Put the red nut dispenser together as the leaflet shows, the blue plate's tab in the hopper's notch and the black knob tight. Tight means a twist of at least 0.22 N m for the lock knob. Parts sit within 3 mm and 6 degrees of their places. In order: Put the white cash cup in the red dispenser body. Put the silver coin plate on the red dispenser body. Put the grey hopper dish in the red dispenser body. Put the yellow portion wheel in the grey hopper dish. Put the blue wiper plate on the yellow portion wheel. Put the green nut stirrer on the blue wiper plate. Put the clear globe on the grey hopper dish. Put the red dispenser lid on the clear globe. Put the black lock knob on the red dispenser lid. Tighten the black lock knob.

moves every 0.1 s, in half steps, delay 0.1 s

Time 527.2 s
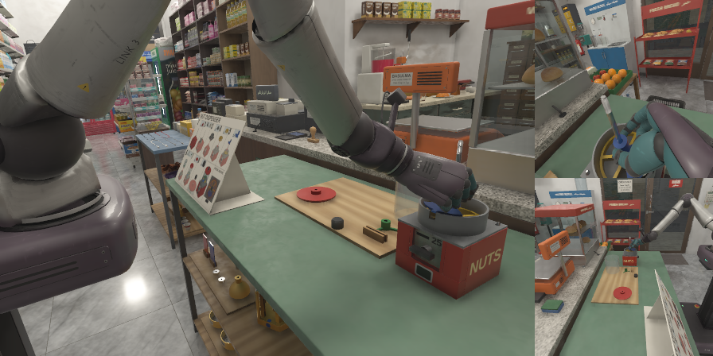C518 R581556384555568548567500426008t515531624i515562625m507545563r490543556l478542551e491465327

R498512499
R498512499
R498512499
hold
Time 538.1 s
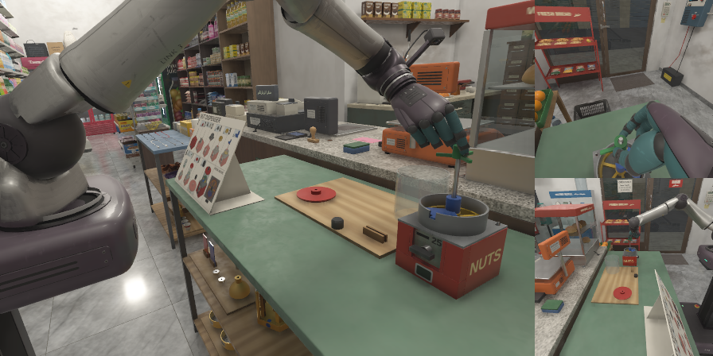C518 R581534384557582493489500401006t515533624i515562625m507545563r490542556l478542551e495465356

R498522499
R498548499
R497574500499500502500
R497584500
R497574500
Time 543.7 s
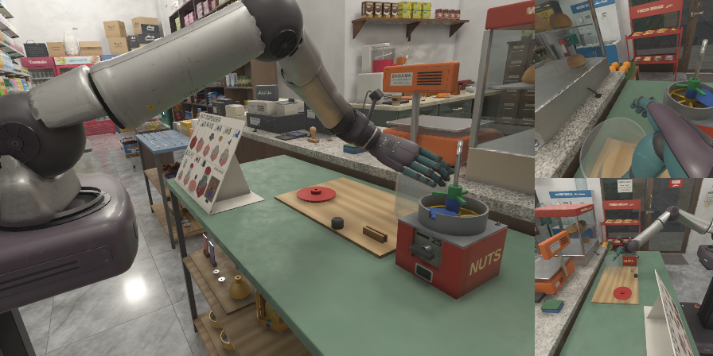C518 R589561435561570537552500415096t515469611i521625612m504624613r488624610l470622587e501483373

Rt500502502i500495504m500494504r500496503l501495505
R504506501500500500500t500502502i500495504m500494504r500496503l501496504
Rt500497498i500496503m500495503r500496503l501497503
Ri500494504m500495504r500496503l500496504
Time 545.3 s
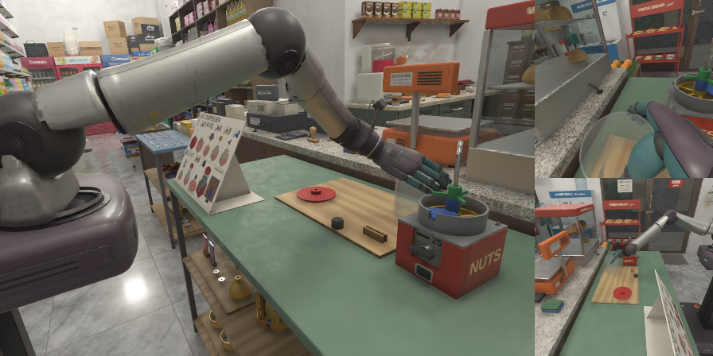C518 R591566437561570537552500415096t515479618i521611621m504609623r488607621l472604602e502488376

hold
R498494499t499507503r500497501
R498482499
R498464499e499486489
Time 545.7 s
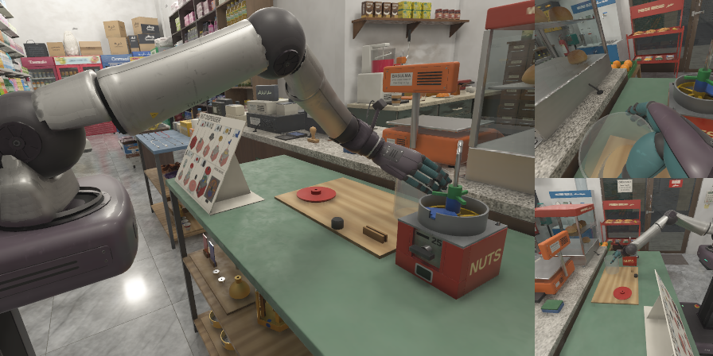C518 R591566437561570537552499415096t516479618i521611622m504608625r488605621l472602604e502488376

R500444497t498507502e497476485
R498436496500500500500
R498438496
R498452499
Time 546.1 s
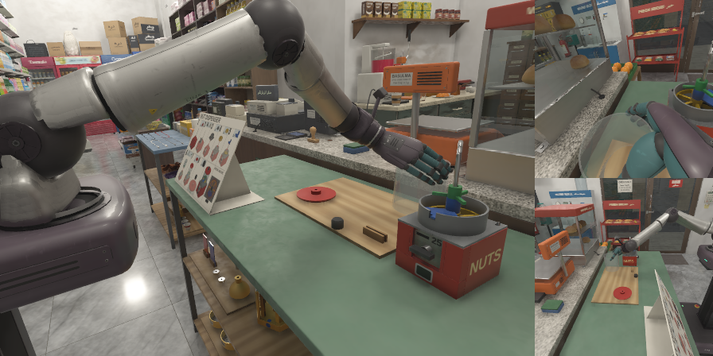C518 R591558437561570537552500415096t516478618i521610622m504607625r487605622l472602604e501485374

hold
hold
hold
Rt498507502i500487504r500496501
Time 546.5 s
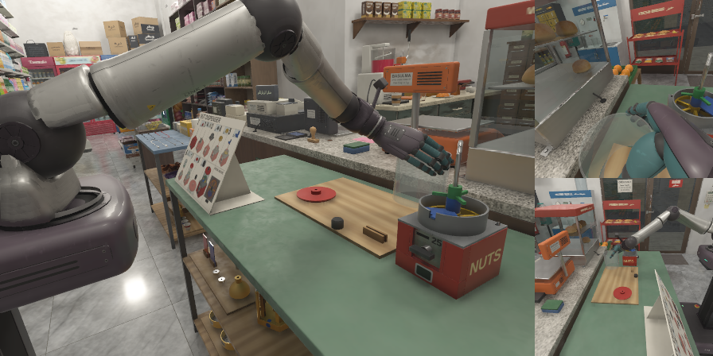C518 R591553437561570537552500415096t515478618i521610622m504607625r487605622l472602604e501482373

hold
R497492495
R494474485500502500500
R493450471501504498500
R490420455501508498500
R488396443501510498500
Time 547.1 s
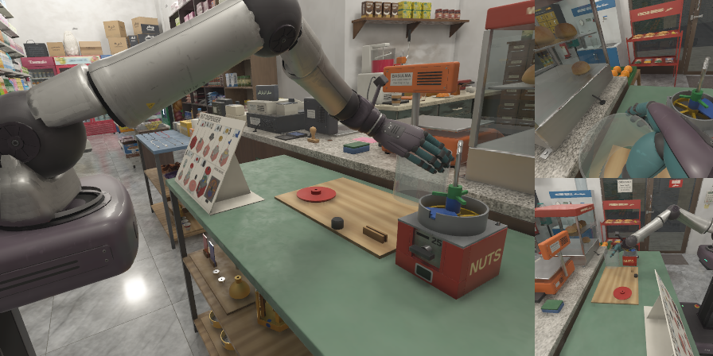C518 R591551436561570537552500414096t515478617i521610622m504607625r487604622l472602604e500479372

R485382436498510499500
R484376432498510499500
R484374432498510499500
R483372429500512497500
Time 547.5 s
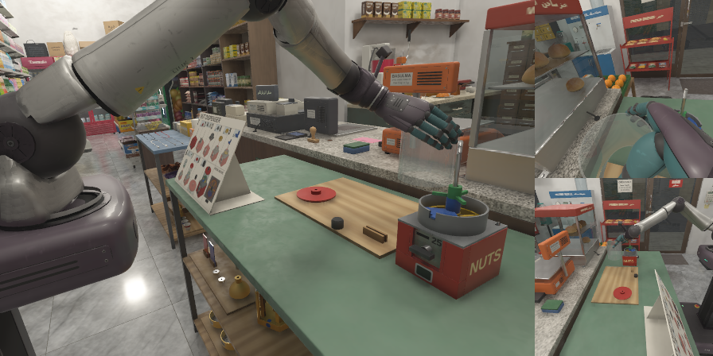C518 R589533426564569533547499412096t515478617i521610622m504607625r487604622l472602604e495467364

R485372430500512497500
R483374429500512497500
R482378425500510500500e453444453
R481388417500510500500e451448449
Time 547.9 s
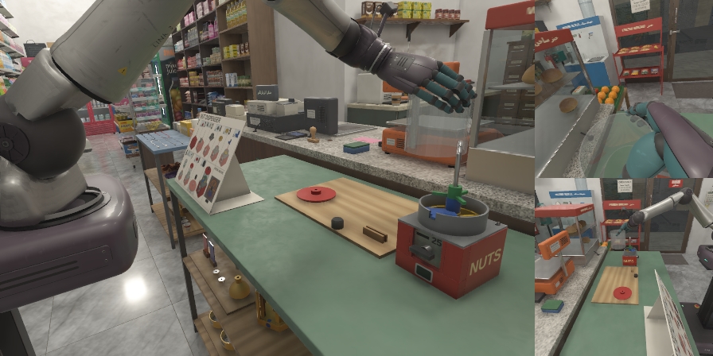C518 R587513415567568529541498409096t515478617i521610622m504607625r487604622l472602604e488456357

R478414398500508500500e447450438
R475446383498506499500
R474486375
R473518382
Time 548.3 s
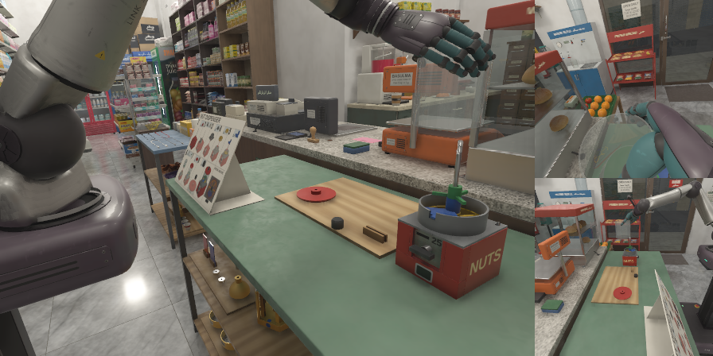C518 R584498400568568526537498407096t515478617i521610622m504607625r487604622l472602604e479447347

R480550411
R486574444m501490502r501496501
R492590475
R495598491
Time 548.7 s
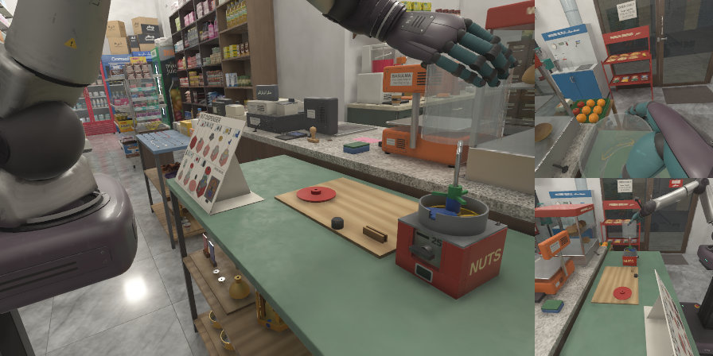C518 R581504384569568525536498407096t515478617i521610622m504607625r487604622l472602604e473443339

R495600496
R496596499
R497586497e543536502
R497572500
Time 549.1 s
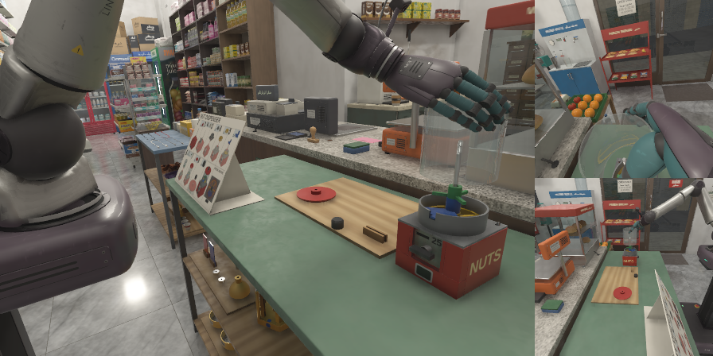C518 R580520383569568525536498407096t515478617i521609622m504607625r488604622l472602604e478447339

R498546499
R497522500
hold
hold
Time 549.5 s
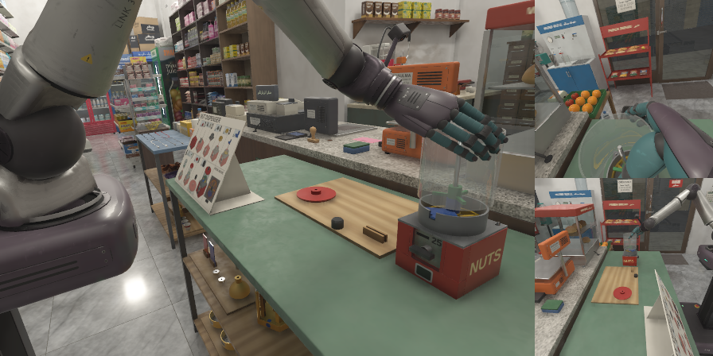C518 R580530383569568525536498407096t515478617i521609622m504607625r488604622l472602604e483451339

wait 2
R498500499
R497504497
R497508497
R497512497
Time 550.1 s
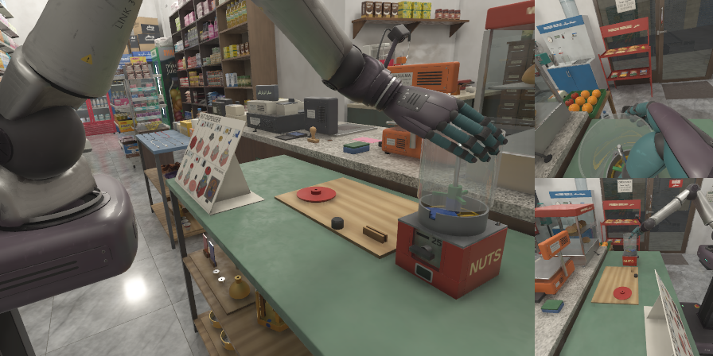C518 R580530383569568525536498407096t515478617i521609622m504607625r488604622l472602604e483451340

R498514499
R498514499
R498514499
R497512497
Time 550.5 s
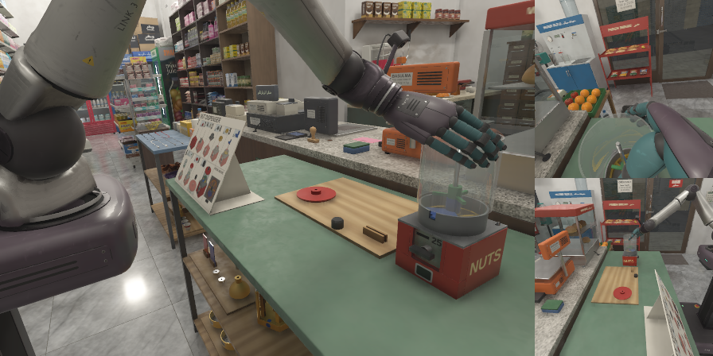C518 R580533383569568525536498407096t515478617i521609622m504607625r488604622l472602604e484452340

R496512499
R497512500
R497512500
R498512499
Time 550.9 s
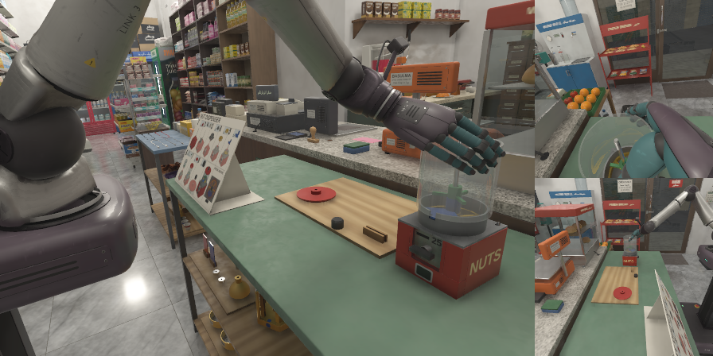C518 R580535383569568525536498407096t515478617i521609622m504607625r488604622l472602604e485453340

R498512499
R498514499
R497514500
R497514500
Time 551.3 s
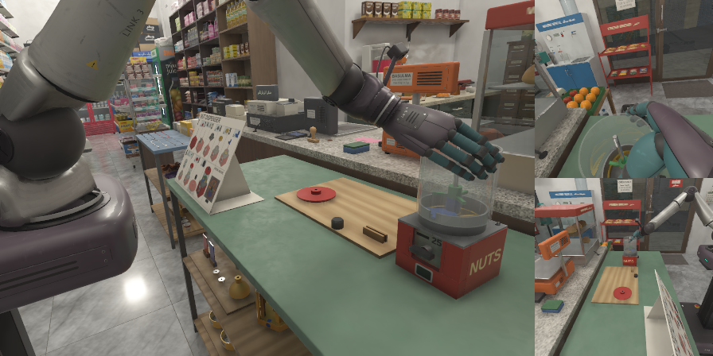C518 R580537383569568525536498407096t515478617i521609622m504607625r488604622l472602604e486454340

R497512500
R498512499
R497512497
R497512497
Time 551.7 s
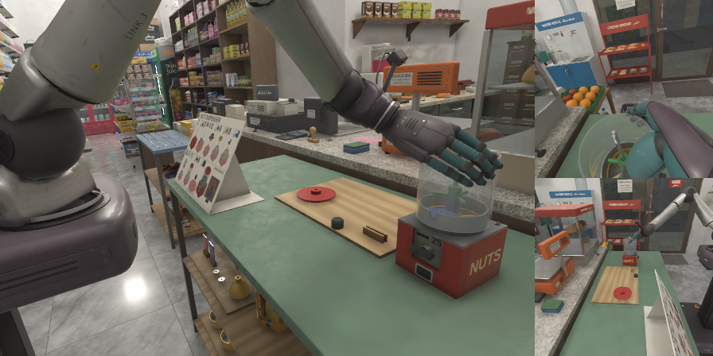C518 R580540383569568525536498407096t515478617i521609622m504607625r488604622l472602604e487456341

R498510499
R498506499
hold
hold
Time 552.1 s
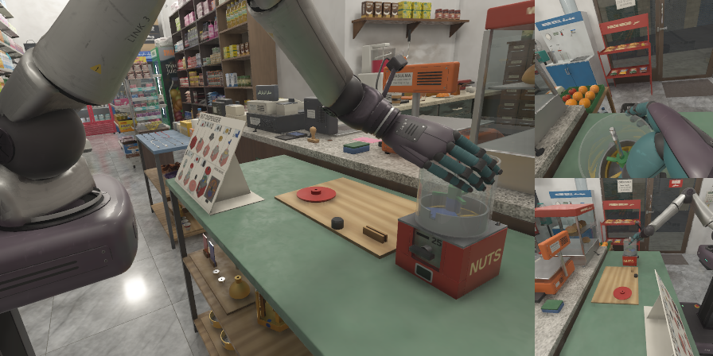C518 R580542383569568525536498407096t515478617i521609622m504607625r488604622l472602604e488457341

Rt502506502i499490503m501493501r500498501
Rt498502501i500497501m500498500r500499500
R497498500t499499499i500501499m500501499r500501500l500501499
R496496499t499497498i500503498m500503498r500503499l500503498
R484484494t502495497i500505497m500505497r500505498l500506496
R469472487t498489492i499510493m500513491r500519488l500513491
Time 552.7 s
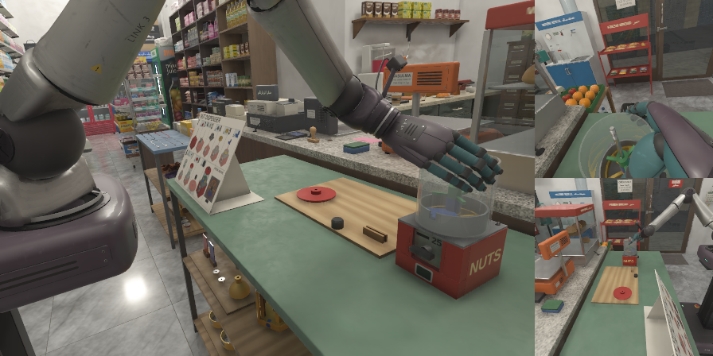C518 R580542383569568525536498407096t517475616i522612621m504609624r488606621l472603603e488457341

R456458481t497491491i500511492m500510493r500516490l500512491
R447452479t498496497i500507494m500510493l500509493
R441442477t499501501i500503498r500504497l500505495
R438438477t501504504l499504496e432446482
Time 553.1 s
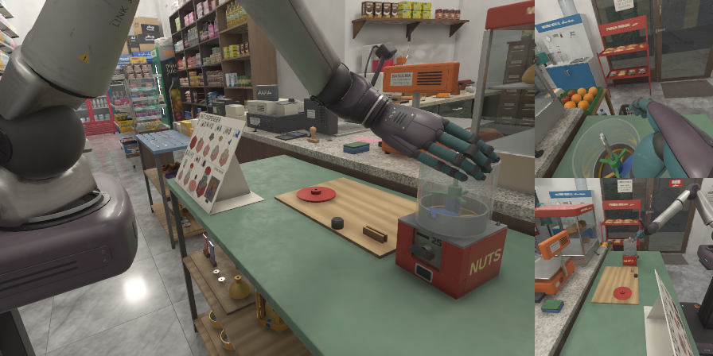C518 R573536380569568525536498407096t515467610i521622613m504621616r488623611l472616594e483451339

R443440478
R453452482l499503497
R471470489
hold
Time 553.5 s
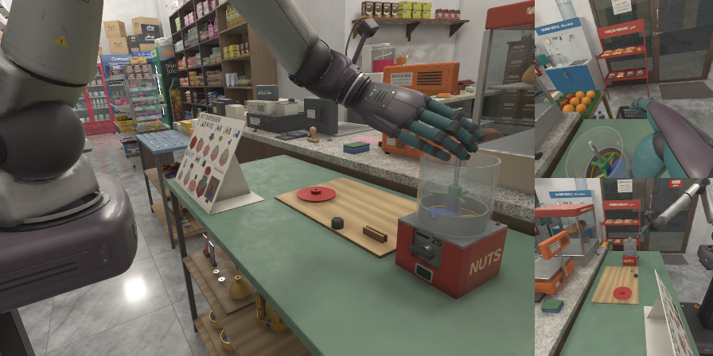C518 R565527377569568525536498407096t515470613i521623613m504623615r488624610l471618592e472442337

hold
hold
hold
Rt500502501i499498502m500493502r500498501
Rt501507505i497493506m499468503r499476507l500493505
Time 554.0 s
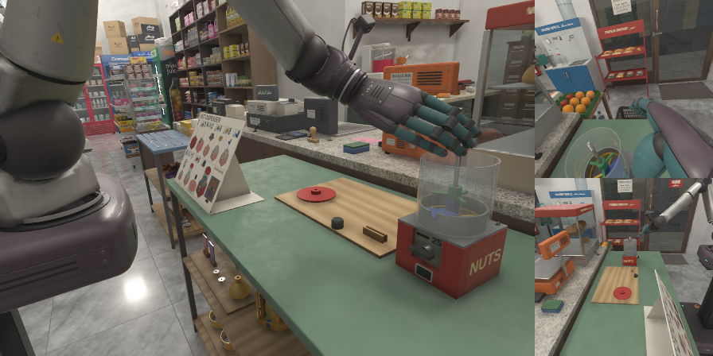C518 R564526376569568525536498407096t515470613i521623613m504623615r488624610l471618591e469441336

Rt501512508i495486509m501432484r500436496l503463515
Rt497515508i495485508m502432465r502424471l506430499
Rt500512506m502454459r503442454l507429467
Rt500507503m501484473r502477461l505458454
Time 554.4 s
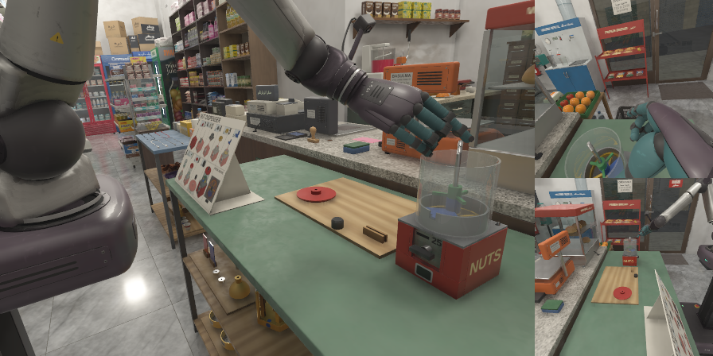C518 R564526376569568525536498407082t514483621i516609622m505552594r488552598l475564603e469441336

Rr501495479l502488470
Rm500499496
R497498500t500504501i500491502r500499496l501501496
R489502520500496500500t500512501i500481502
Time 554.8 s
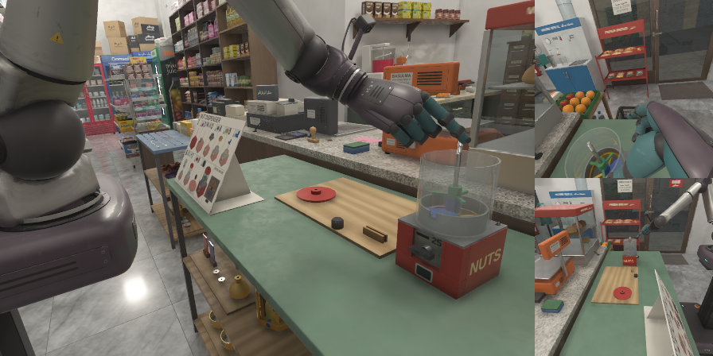C518 R564526376569568525536498407072t515488623i515606623m506544575r490541568l478538563e469441336

R480506543500490500500i500482502r500500499
R467512577500484500500t500513500i500487500l500500499
R457516602500478503500t500512500i500489500
R450518620500476503500t500514500i500495500e526512532
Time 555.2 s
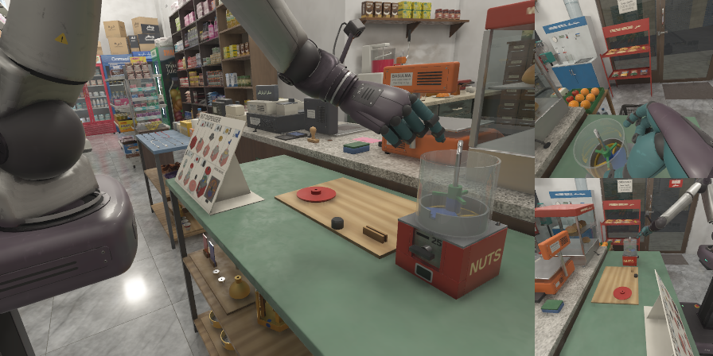C518 R561527384567569528541498409048t515502624i515586625m506544574r490540566l479539560e470441338

R447520627500474503500t500507500i500495500
R448522628500472503500t500505500
R448526628499472502500t500501500
R448532628500472503500t500506500i500493500m500500498r500500499l500500499
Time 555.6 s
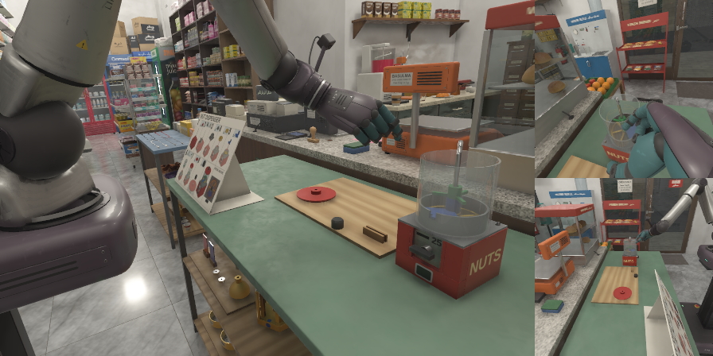C518 R553531405561570538554498416035t515512624i515580625m506544574r490540566l479539560e474443344

R448538626500472503500t500501500i500498500m501500500r501500500e543536554
R449544624500472503500t500507500i500493500m500500499r500500499e547542557
R450550620499474502500t500499500i500503500m500500501r500500501l501500500e547548562
R452556618499474502500
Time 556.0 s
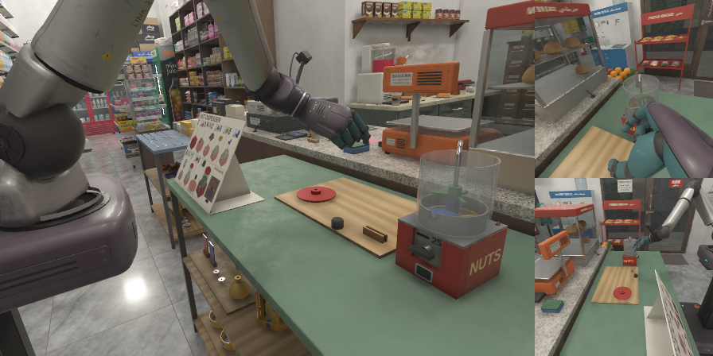C518 R544537426553571546566499425028t515516624i515575625m506544574r490540566l478539559e481448353

R451564615499474502500
R454568615502474501500i500502500
R454572612502476501500
R455574611500476503500
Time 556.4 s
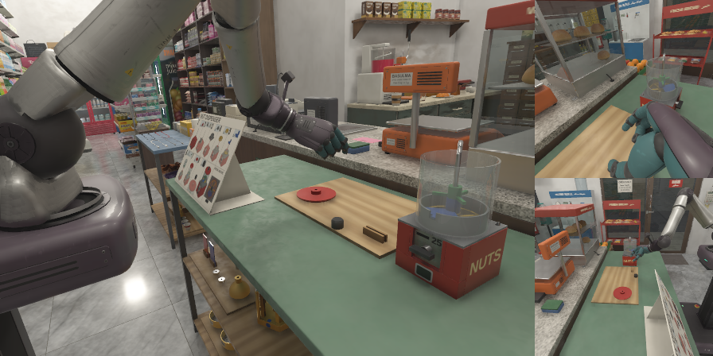C518 R536547446546571553576499435032t515514624i515579625m506544574r490540566l479539559e488457365

R454576610499476502500e526574581
R456576609499476502500e522578580
R460580607499478502500
R473588595502482501500
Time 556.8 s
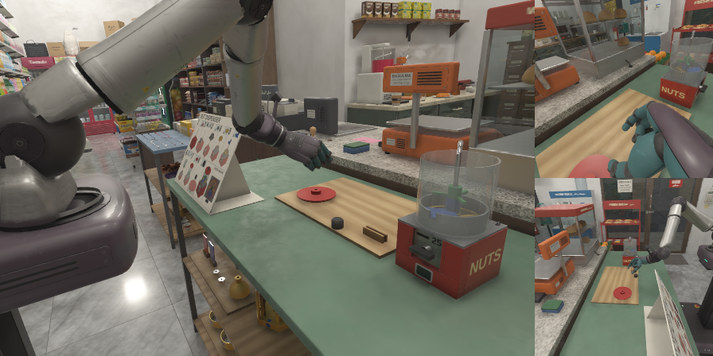C518 R529560464538572558584499446032t515514624i515579625m506544574r490540566l479539559e492468378

R489598579502488501500
R504592555
R509576536500496500500
R507548519
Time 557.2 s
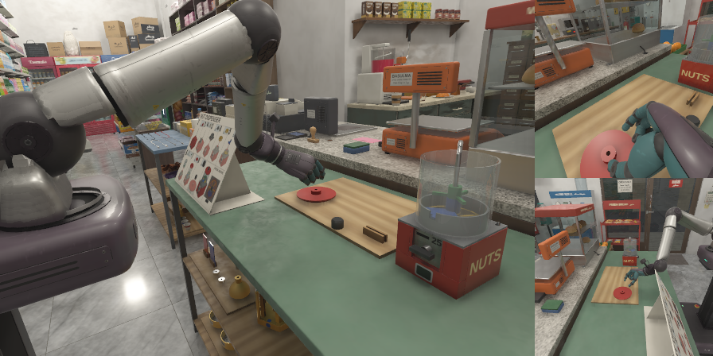C518 R527575477533573560588500452032t515514624i515579625m506544574r490540566l479539559e494482390

hold
hold
hold
hold
hold
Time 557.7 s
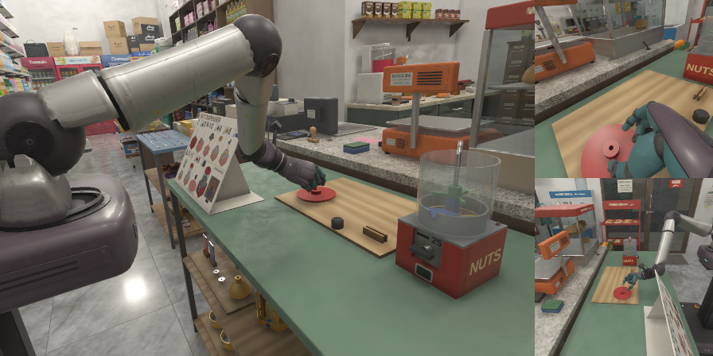C518 R528580479533573560588500452032t515514624i515579625m506544574r490540566l479539559e494487393

hold
R501498496
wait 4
R503512505
R510526513t500501500
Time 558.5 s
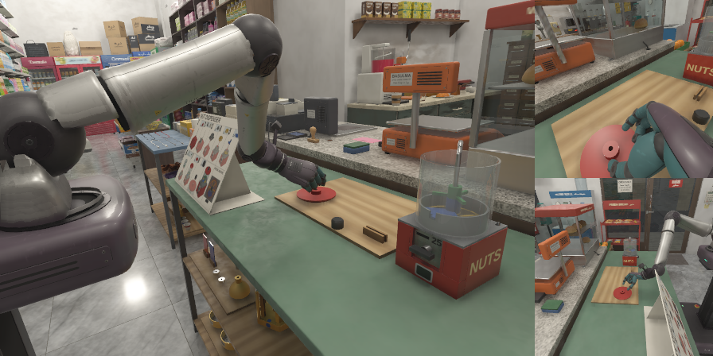C518 R528580479533573560588500452032t515514624i515579625m506544574r490540566l479539559e494487393

R513538519t500506500i500495500m500500499r500500499
R513538521t500503500i500497500m500499500
R510534519501500498500t500507499i500494499m500500499
R510528516t500504500i500496500m500500501
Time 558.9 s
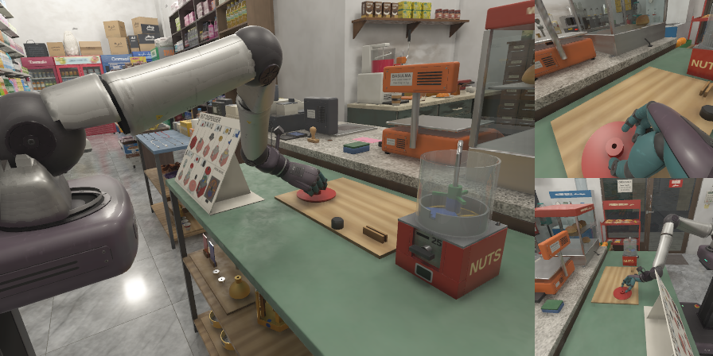C518 R530585482533573560588500452027t515518624i515576625m506544574r490540566l479539559e494492396

R505520509i500496500
R505508504t500502501i500497501
Rt500503500i500496500
R498502499499500502500t499504500i500495500
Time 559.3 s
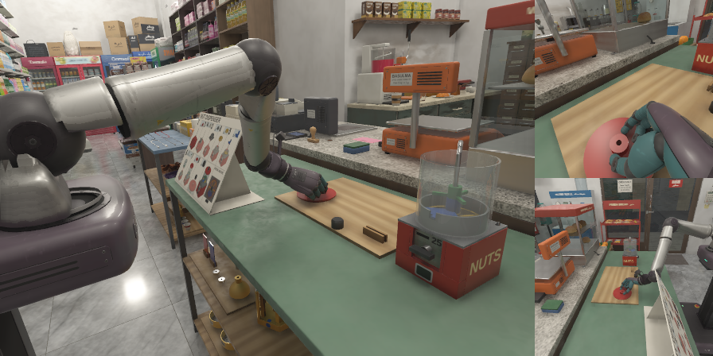C518 R531588484533572561588500452021t516522624i515572625m506543574r490540566l479539559e494496398

R498502499t499505500i500494500
hold
Rt499500500i500494500
Rt499501499i500498499
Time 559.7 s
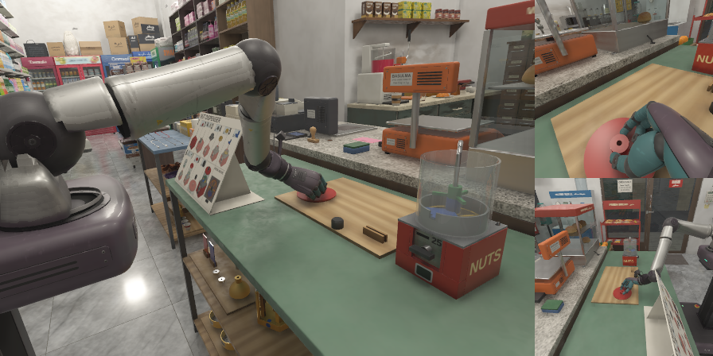C518 R531588484533572560588500452016t516524625i516568626m506543574r490540566l479539559e493496398

Rt499509498i500490498m500500499
Rt500518495i502484495m500500497r500500497l500500498
R497490497t501524493i503478492
R497478497m500500497r500500497l501500497
R497456497m500500497r500500497
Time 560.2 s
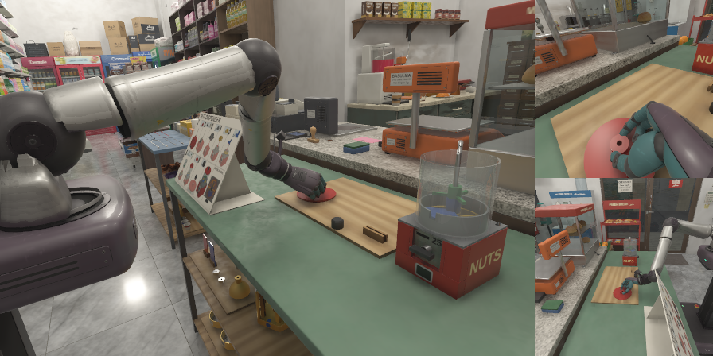C518 R531588484533573560588500452013t516526624i516565625m506544572r490540563l479539557e493496398

R500440497t502516496i502486496m500500497r500500497l501501498e501464483
R500436497t502510498i501491498m500500497r500500497l500500498e502466481
R500444497t502513497i501489497m500500497r500500497l500500498e501470483
R500462497t502515496i502486496m500500497l500500498
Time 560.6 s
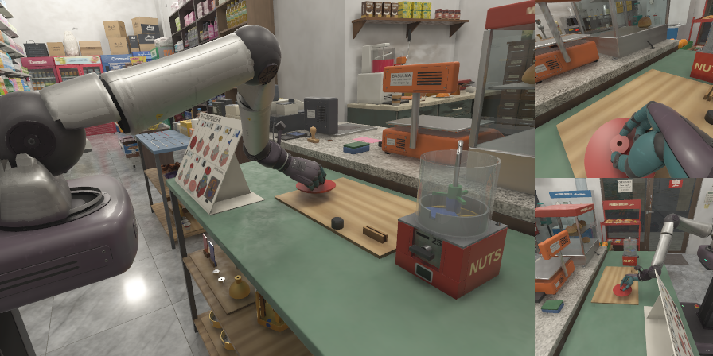C518 R531580484533573560588500452014t515526624i515566626m506544568r490540560l479540555e494490396

Rt502517496i502484495m500500497r500501497l500501498
Rt502519495i503482494m500500497l500501498
Rt502521494i503480493m500500497
Rt502522493i503479492m500501498r499501499l500501499
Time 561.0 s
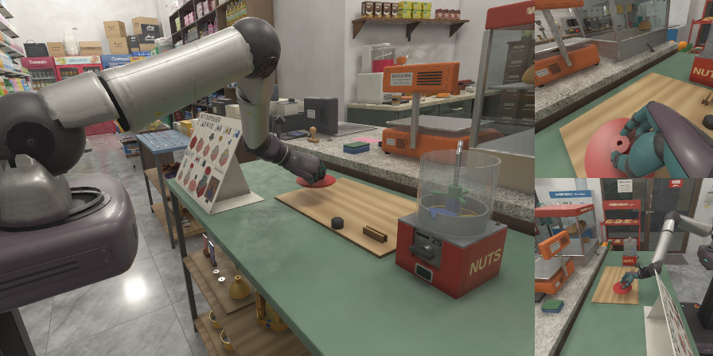C518 R531577484533573560588500452013t516526624i515565626m507544565r490541557l479540552e493488395

Rl500501499
R503490487501504498500m500501499r499501499
R513476469501508498500
R526458441500514500500
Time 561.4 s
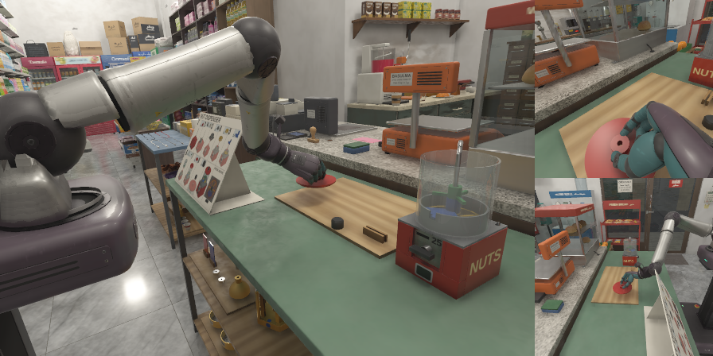C518 R532576484534573560587500452014t515527624i515565625m507545563r490542556l478542551e493488395

R538440417500520500500i504479493r500502499
R546428400502524501500
R548422392500526500500
R551422389500528500500
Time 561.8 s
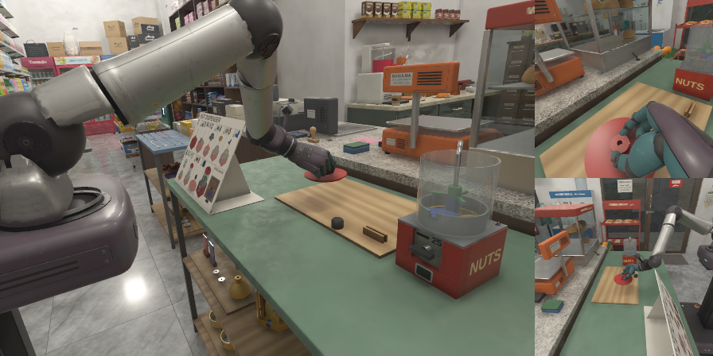C518 R538567471540572557582500442014t515527624i516566625m507545562r490543556l478542551e494480387

R551420389500528500500
R551420389500528500500e493442427
R551420389500528500500t504521494e492446426
R552420387500530500500
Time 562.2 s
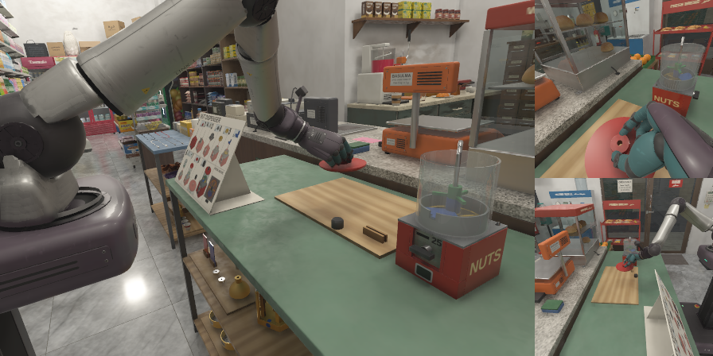C518 R547554453548572550572500431013t515527624i516566625m507545562r490543556l478542551e494469376

R552420387500528500500
R552420390500528500500
R551420389500528500500
R551420389500528500500
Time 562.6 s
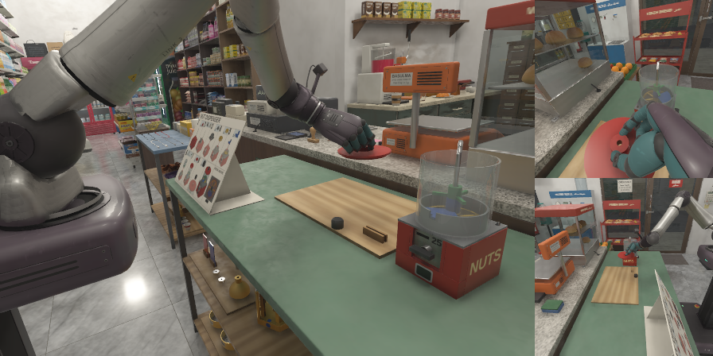C518 R555542435555572542560500420014t516527624i516566625m507545562r490543556l478542551e491460364

R551420389501528498500
R553420388501528498500
R553422388500528500500e474472447
R554432384500526500500
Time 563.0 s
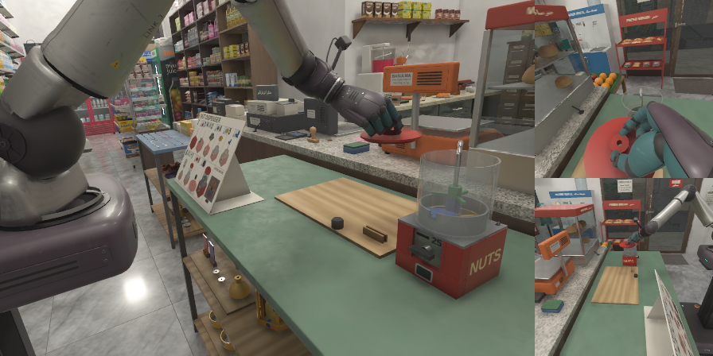C518 R564529417561572533547501412014t516527624i516566625m507545562r490543556l478542551e486453354

R557448378500520500500
R556468375500514500500
R558486374
R551502389
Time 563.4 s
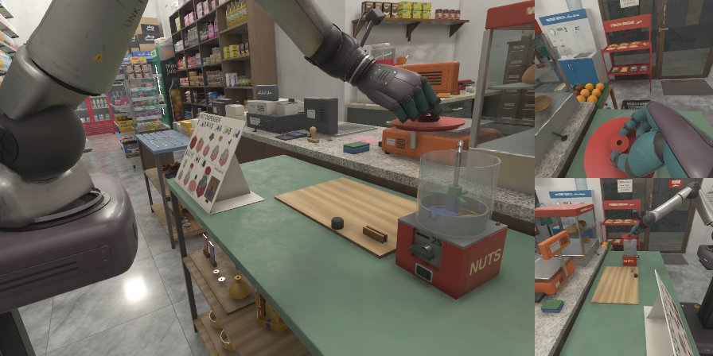C518 R574521397564572526537501407014t516527624i516566625m507545562r490543556l478542551e482449346

R540514414
R523516447
R509512474
hold
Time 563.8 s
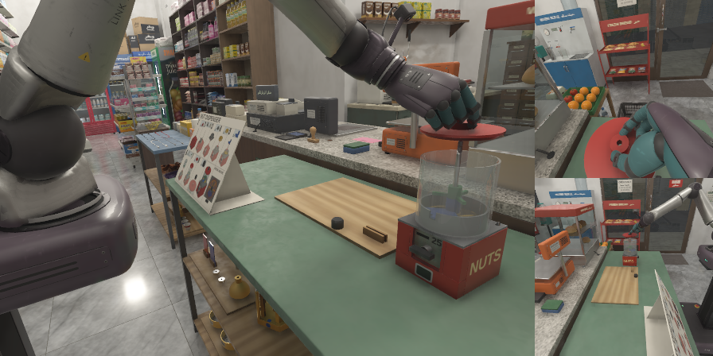C518 R580523384564572526536501407014t516527624i516566625m507545562r490543556l478542551e481449339

R498500496
hold
hold
R498500499t504521494
R497504500
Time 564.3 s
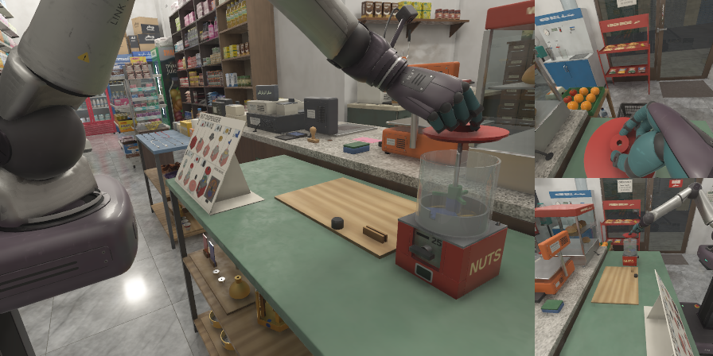C518 R581524383564572525536501407014t516527624i516566625m507545562r490543556l478542551e481449338

R497508500
R497512500
R497512497
R497512497502500501500
